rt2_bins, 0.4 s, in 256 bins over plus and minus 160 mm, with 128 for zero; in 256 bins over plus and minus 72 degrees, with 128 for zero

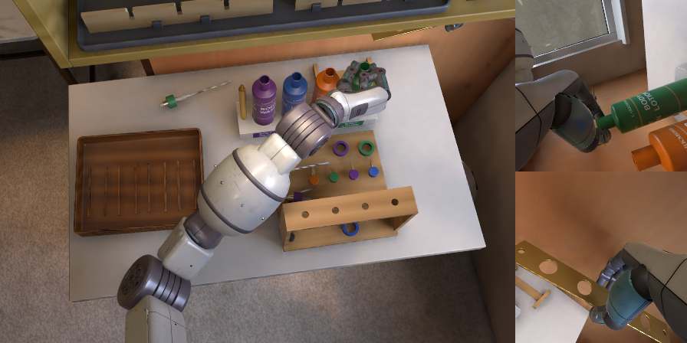R 910 -426 268, 4 0 -100, 99 14 4, 40, tips 21 28 153, 30 88 155, 6 88 154. L 804 -224 248, 92 -26 -31, 26 97 -3, 6, tips 22 -39 153, 24 -76 155, 9 -56 79. Base. Camera 263 77 1195, 33 -4 -94, -13 -99 0

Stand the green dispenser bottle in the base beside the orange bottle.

0 128 128 128 128 128 128 202 128 128 128 128 128 128 128 128 128 139 125 124 128 127 127 255 127 127 127 128 128 128 128 128 128 128 128 128
